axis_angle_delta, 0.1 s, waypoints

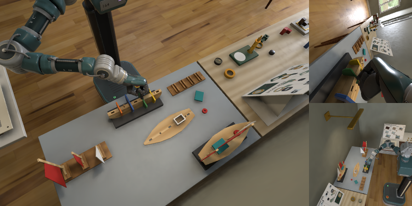R 539 -94 99, 56 -4 -83, 7 100 0, 0, tips 21 44 80, 17 48 124, 6 43 75, -10 40 66, -23 39 60. Base. Camera 874 -294 825, -34 29 -89, 55 83 6

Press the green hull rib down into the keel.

position: -0.3 -2.2 3.0; rotation: 0.53 0.82 -0.19 0.4; thumb: 0.1 0.0 0.1; index: 0.0 0.1 0.0; middle: 0.0 0.0 0.0; ring: 0.0 -0.1 0.0; little: 0.0 -0.1 0.0
base: 0.0 0.0 0.0
